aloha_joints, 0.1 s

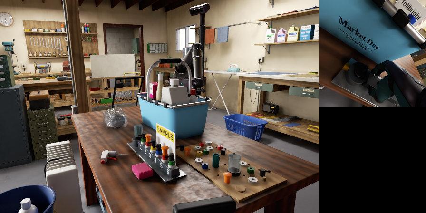R joints -63 63 -17 77 -36 39 106, 498 398 30, 0 -1 -100, 93 -37 1, 29, tips 10 26 123, 23 70 125, 4 70 125, -10 44 56, -22 42 51. Torso joints 676. Base. Camera 1720 1345 435, -69 -69 -22, -70 71 -3
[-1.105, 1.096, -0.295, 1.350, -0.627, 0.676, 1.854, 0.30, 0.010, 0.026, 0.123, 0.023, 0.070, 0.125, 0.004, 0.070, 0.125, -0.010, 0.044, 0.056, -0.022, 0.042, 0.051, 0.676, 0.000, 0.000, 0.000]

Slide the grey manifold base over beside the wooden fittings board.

[-1.100, 1.108, -0.278, 1.306, -0.624, 0.691, 1.829, 0.14, 0.024, 0.079, 0.090, 0.020, 0.037, 0.112, 0.005, 0.038, 0.108, -0.010, 0.044, 0.055, -0.021, 0.041, 0.052, 0.676, 0.001, 0.027, -0.015]
